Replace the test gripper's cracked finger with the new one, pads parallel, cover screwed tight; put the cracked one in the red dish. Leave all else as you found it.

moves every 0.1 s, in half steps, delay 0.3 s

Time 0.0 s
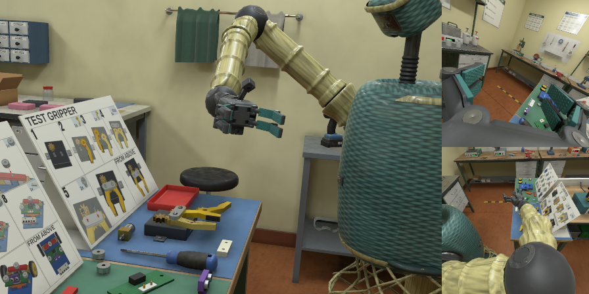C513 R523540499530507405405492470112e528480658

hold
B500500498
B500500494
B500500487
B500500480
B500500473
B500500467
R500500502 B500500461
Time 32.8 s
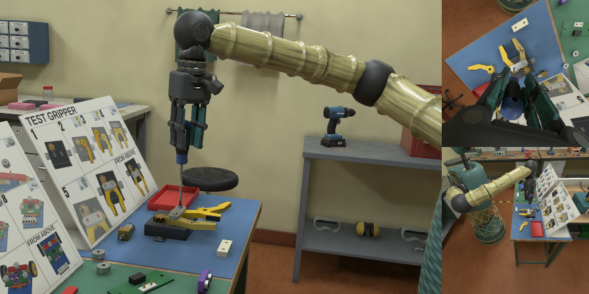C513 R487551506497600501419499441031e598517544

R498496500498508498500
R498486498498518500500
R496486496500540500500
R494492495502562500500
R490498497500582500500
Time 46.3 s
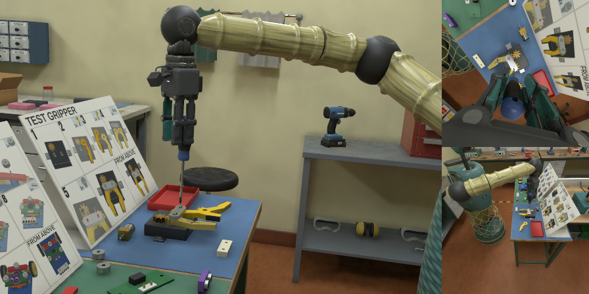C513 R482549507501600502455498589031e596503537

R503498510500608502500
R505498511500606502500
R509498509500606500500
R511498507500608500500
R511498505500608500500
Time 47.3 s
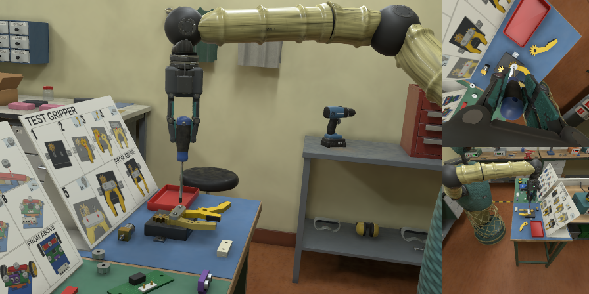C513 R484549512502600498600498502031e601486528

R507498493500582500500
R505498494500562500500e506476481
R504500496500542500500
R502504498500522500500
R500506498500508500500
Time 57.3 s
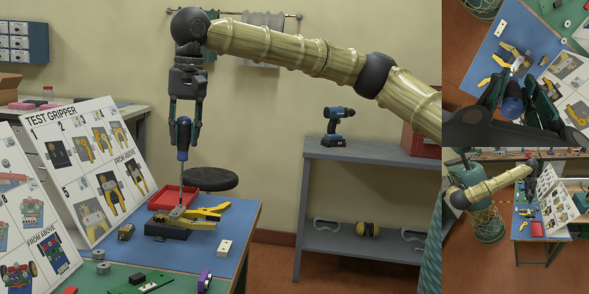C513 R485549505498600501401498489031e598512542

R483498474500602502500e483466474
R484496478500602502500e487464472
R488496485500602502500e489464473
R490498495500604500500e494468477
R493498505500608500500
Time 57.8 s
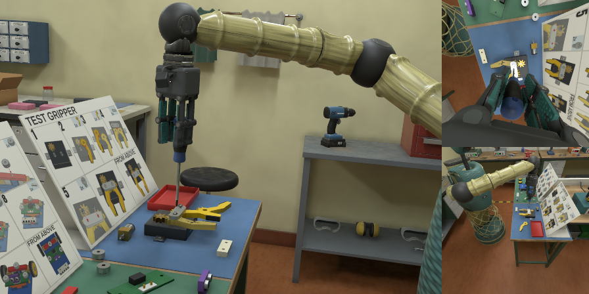C513 R480548498499600502427498568031e593505536

R499498510500610500500
R501498510502610502500
R503498510502610502500
R507498511500612500500
R509498511500614500500
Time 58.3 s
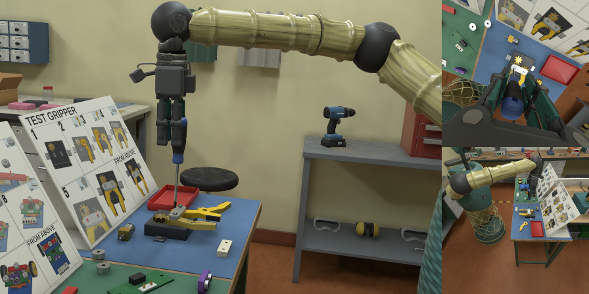C513 R479548498502600502518498598031e592496530

R511498509500612502500
R511498505500602502500
R510498503500592500500
R508498501500576500500
R506498499500560500500
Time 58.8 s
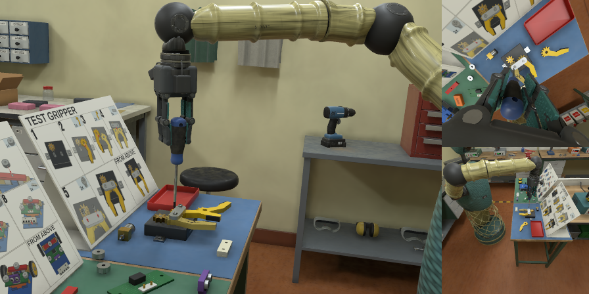C513 R481548501502600499594498534031e596485524

R506498499500542500500
R504500498500528500500
R502500500500516500500
R500498500500508500500
R500498500500504500500
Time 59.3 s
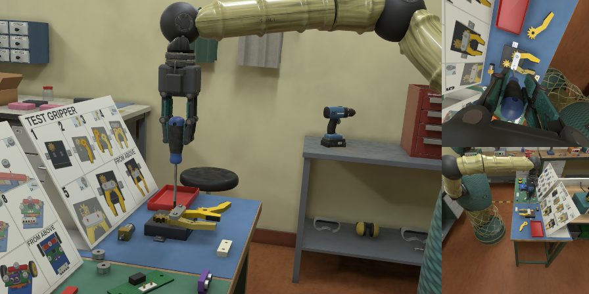C513 R483548501502600498597498476031e599477520

hold
hold
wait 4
R502502500
R502506504500498500500
R502510504
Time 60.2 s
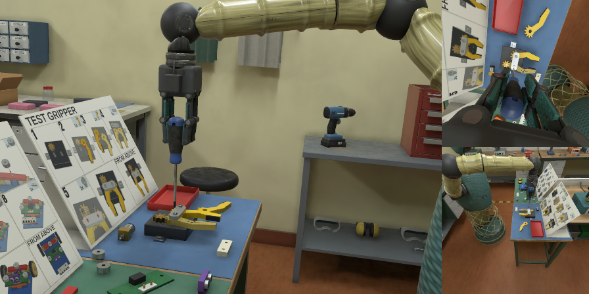C513 R483548501502600498595498470031e599476519

R502510502500498500500
R502506500
R500504500
R500508500
R500512500500498500500
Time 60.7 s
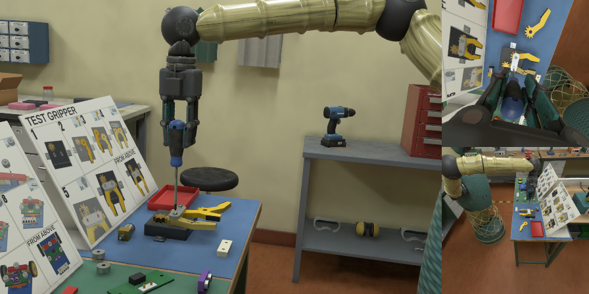C513 R483550502502600498596498472031e599477520

R498508500500484500500e498516514
R496504500500468500500
R494504499498452500500
R492504499498436500500
R490504497500414498500
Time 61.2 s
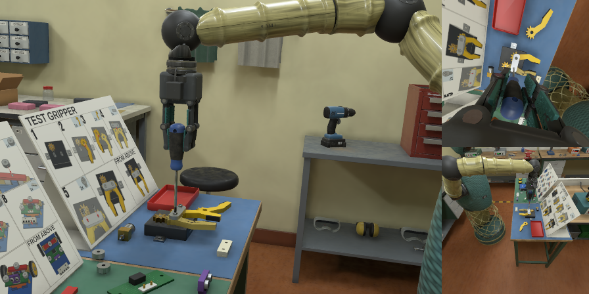C513 R483551502502600499597498477031e599479521

R489504495500396498500
R491504493498388498500
R493504491498386500500
R495504491498386500500
R495504489498386498500
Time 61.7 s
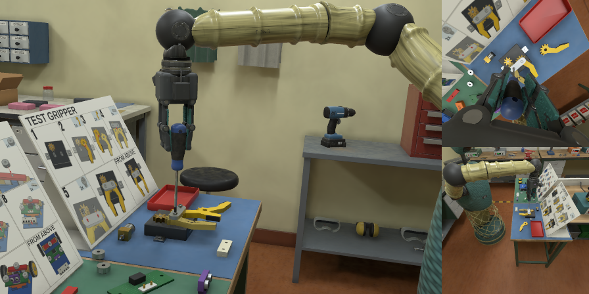C513 R481551501503600501590497543031e596487526

R497506488498386498500
R502504486500388498500
R503504486500390498500
R505506490498390498500e495544524
R507504493498392498500e499544524
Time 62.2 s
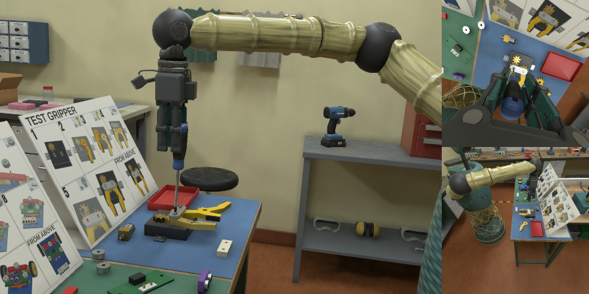C513 R479551499501600502506497600031e593497531

R509504493498392498500
R511504495498392500500
R512504497500392498500
R512504499500392498500
R512504501500392498500
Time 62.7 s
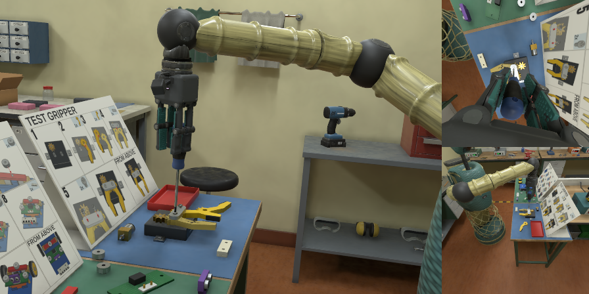C513 R481551496499600503418497558031e592506536

R510504503498404498500e500538516
R508504503500426498500
R504504502500454500500
R502504500500480500500
hold
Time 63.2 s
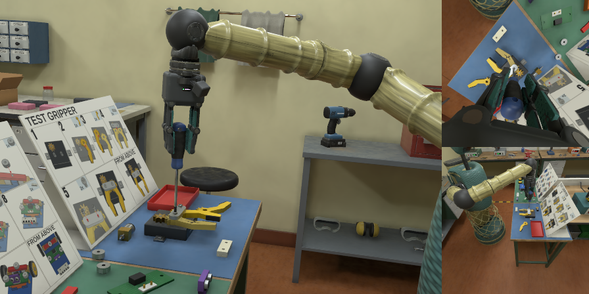C513 R484551496497600501404497472031e594514541

hold
R498496498500506498500
R496486498500518500500
R494486495500540500500
R494492495500564500500
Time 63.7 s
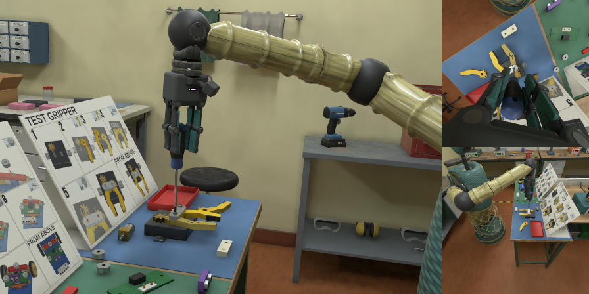C513 R484551496497600500416497446031e594516542

R490500497500584500500
R488498499500598502500
R488498499500606502500e496474485
R490498503500608500500
R489500507500608500500
